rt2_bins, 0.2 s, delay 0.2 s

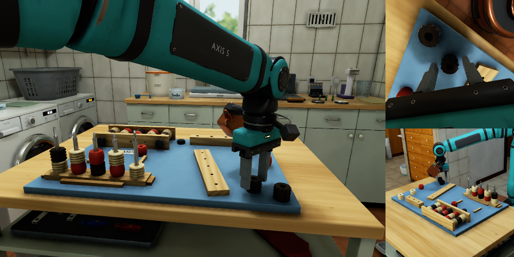R 467 -328 926, 0 0 -100, -67 74 0, 50. Camera -37 -218 1180, 96 6 -26, 6 -100 0

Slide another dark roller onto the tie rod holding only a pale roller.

0 128 128 127 129 128 128 239
